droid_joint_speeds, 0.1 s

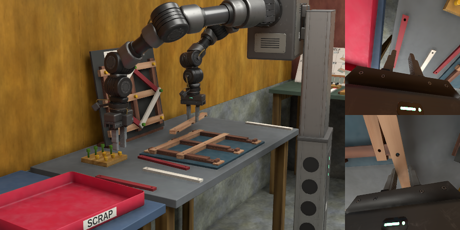R joints 77 23 -121 90 -54 -12 -112, 477 -205 867, 0 0 -100, 100 -3 0, 29. L joints 86 58 -126 75 -52 7 -78, 482 561 932, 0 0 -100, -15 -99 0, 34. Torso joints 904. Base. Camera -352 2195 1432, 35 -91 -21, -93 -36 0

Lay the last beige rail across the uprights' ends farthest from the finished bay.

[-0.11, -0.27, 0.08, 0.49, -0.26, -0.41, 0.78, 1.00, -0.01, -0.01, 0.00, -0.02, 0.01, 0.01, -0.01, 0.69, 0.000, 0.000, 0.000, 0.00]
